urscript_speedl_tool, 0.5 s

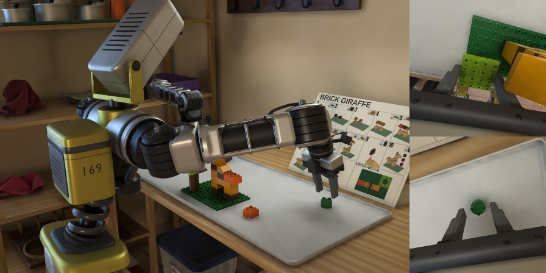R 335 494 1149, 21 97 13, 54 0 -84, 46. L -50 458 1286, 0 100 0, 59 0 -81, 63. Base. Camera 549, -1 27 96, 100 3 0

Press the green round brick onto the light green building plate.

speedl(in_tool([-0.013, 0.000, 0.047, 0.09, 0.01, -0.32]), a=5) # right
rq_move(148) # right
speedl(in_tool([0.000, 0.000, 0.014, 0.00, 0.00, 0.02]), a=5) # left
rq_move(133) # left
set_base([0.000, 0.000, 0.000])
